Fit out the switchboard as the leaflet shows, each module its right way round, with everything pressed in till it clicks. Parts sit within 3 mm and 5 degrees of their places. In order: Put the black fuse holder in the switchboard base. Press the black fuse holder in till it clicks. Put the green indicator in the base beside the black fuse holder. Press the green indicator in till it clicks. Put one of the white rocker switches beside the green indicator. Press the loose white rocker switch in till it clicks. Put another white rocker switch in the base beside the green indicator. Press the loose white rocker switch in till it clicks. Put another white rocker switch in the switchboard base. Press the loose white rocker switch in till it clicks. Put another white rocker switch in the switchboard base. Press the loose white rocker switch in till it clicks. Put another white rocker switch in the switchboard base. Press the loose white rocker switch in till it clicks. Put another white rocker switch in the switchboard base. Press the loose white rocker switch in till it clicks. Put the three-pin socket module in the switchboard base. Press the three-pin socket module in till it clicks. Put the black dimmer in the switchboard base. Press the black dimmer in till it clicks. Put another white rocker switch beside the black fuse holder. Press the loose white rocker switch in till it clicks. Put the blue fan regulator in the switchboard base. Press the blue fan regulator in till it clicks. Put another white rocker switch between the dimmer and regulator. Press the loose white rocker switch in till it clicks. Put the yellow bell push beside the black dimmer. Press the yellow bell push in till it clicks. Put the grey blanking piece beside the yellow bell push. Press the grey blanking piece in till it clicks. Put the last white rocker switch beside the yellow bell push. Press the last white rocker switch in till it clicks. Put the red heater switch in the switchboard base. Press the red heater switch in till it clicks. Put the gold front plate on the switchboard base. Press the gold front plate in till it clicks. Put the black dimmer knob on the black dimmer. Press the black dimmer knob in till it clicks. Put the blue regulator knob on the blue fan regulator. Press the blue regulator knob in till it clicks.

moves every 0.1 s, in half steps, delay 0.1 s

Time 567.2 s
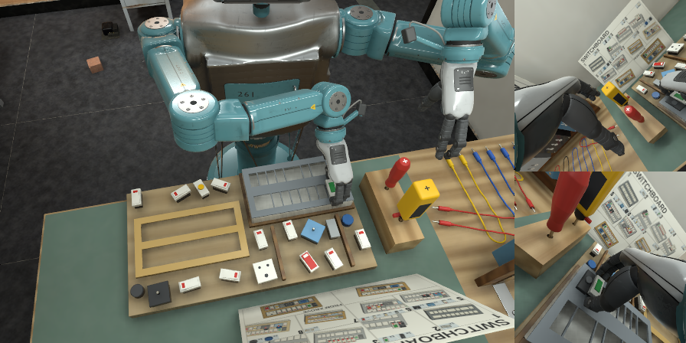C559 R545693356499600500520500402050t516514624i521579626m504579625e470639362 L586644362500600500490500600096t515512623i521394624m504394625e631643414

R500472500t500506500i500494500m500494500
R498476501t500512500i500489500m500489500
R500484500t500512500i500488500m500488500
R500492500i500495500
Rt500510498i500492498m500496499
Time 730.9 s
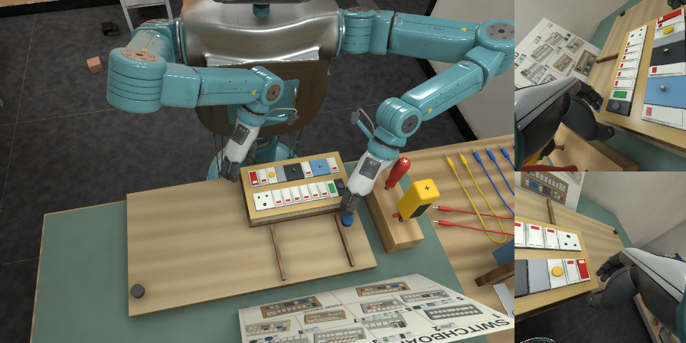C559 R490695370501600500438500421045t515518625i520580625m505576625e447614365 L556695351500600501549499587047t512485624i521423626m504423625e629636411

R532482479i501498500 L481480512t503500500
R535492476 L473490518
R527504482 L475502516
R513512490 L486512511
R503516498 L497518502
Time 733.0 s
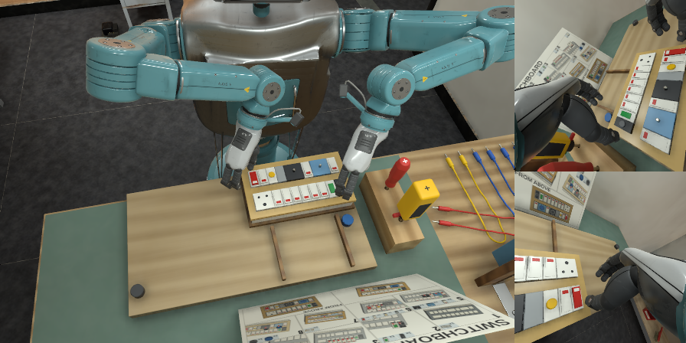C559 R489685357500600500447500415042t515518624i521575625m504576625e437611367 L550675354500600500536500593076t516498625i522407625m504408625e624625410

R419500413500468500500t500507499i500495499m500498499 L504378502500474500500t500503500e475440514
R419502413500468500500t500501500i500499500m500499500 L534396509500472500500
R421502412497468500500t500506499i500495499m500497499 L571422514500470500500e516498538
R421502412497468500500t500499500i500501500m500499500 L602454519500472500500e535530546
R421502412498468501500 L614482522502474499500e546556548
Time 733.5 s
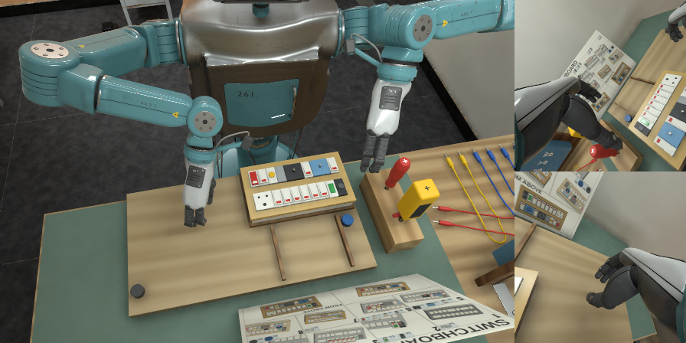C559 R469685335500600501473501404033t515523624i521571625m504572625e405619373 L556647356500600500512500599090t515506625i521401625m504401625e622615416

R421502412498468501500i500502501 L612496523502476499500
R421502412500468500500 L603500520502478499500
R419502413500468500500e462528523 L579498515500484497500
R421502415497468500500e476520515 L554500509500490497500
R428508421497472500500 L528500504
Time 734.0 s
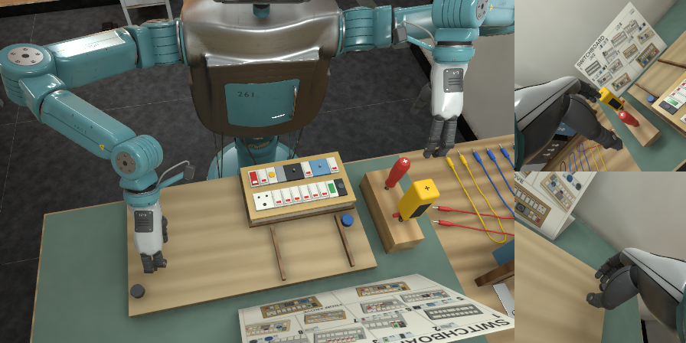C559 R448685312500600501502501400034t515523624i521571626m504571625e389628381 L583644361499600500492500600090t515506625i521401625m504401625e632627428

R439514433498476501500 L511502502500498500500
R463524458500484500500
R483530480
R496524495498498501500
R499510498
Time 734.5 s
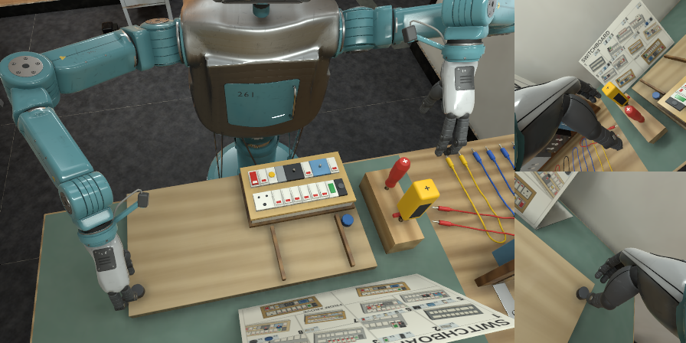C559 R435690298500600501520501402034t515523624i521571626m504571625e388633380 L586644362500600500490500600090t515506625i521401625m504401625e633629430

hold
hold
R500514500
R501530502
R501540502
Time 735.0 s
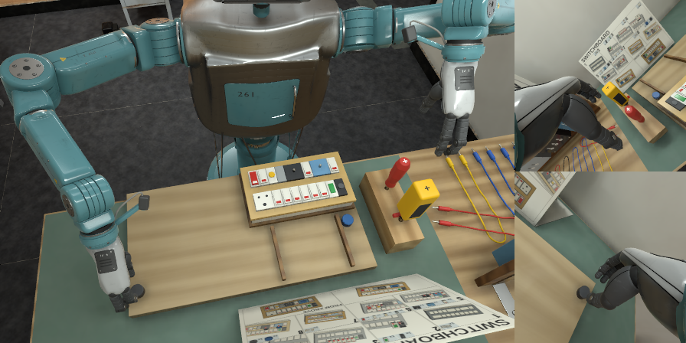C559 R435692297500600500520500402034t515523624i521571626m504571625e388634380 L586644362500600500490500600090t515506625i521401625m504401625e633629430

R500538500
R500536500
R500530500t500502501i500496500m500498501
R500522500t500504501i500494500m500496501
R500512500t500505500i500494500m500495500
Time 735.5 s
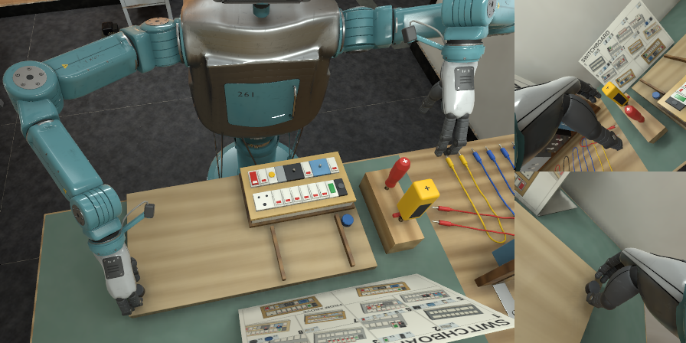C559 R435701298500600500520500402033t515523624i521571626m504571625e388638379 L586644362500600500490500600090t515506625i521401625m504401625e633629430

Rt500506500i500494500m500494500
Rt500502499i500499499m500499499
Rt500506498i500496498m500499499
Rt501511497i500493498m500498499
Rt501513497i500492498m500497499
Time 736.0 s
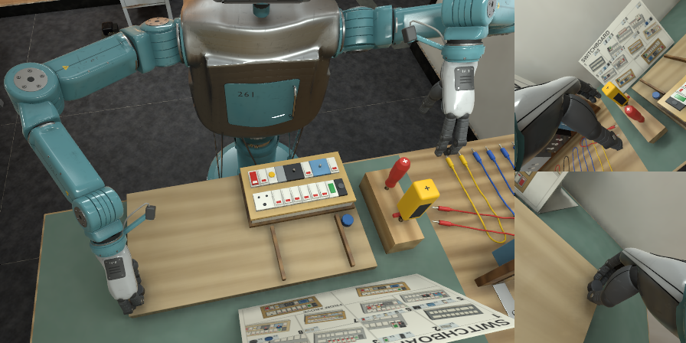C559 R435703298500600500520500402023t515527624i521565625m504566625e388638379 L586644362500600500490500600090t515506625i521401625m504401625e633629430

R500488500i500491498m500496499e501488502
R500468500
R501440502t501509498i499492498
R502416503t501508498i499493498m500497499
R520412517
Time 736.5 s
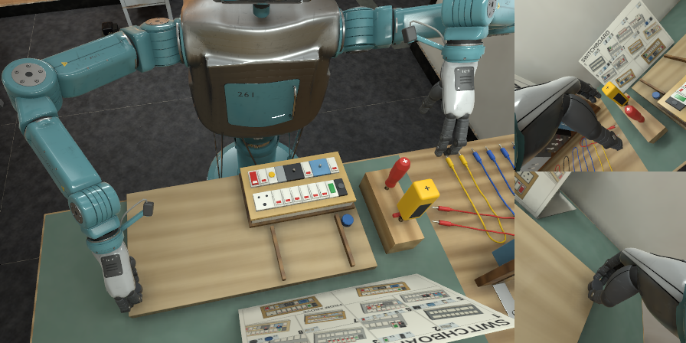C559 R435697298500600500520500402021t515529624i522565625m504565625e388635380 L586644362500600500490500600090t515506625i521401625m504401625e633629430

R550428540t501509498e503464510
R576454561e509462506
R589478571t501511497i500492498
R594496575t502512497i500491498m500497499
R597502575t502514496i499490497m500496498
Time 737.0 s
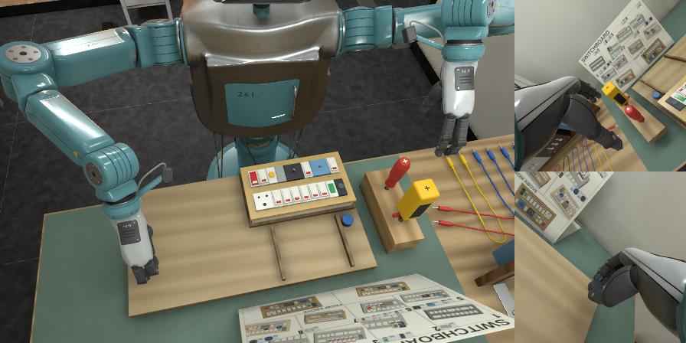C559 R449681309500600499520500402021t515529624i521565625m504565625e389627382 L586644362500600500490500600090t515506625i521401625m504401625e633629430

R595500576e539472478
R595500576m501495499e548464477
R595500576m501496499
R596500578
R596500578
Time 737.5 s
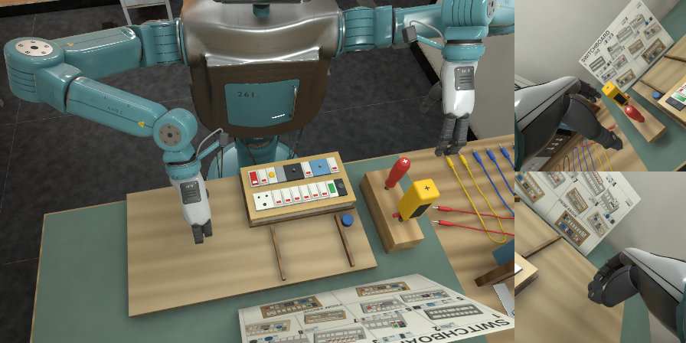C559 R474681329499600499520500402020t515529624i521564625m504564625e400620376 L586644362500600500490500600090t515506625i521401625m504401625e633629430

R595502576e588468471
R595502576e596468475
R596500578e604468482
R596500578e608474487
R595500576e611478494
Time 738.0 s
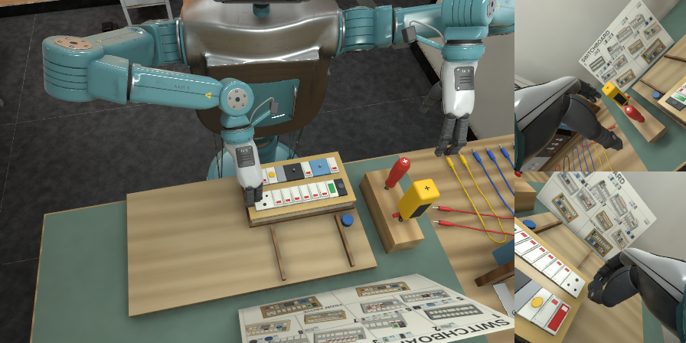C559 R499681349499600500520500402020t515529624i521564625m504564625e424612369 L586644362500600500490500600090t515506625i521401625m504401625e633629430

R590502573e611486501
R582506566e600490507
R563514550e578498507
R537524530e551508502
R514526512e525512496
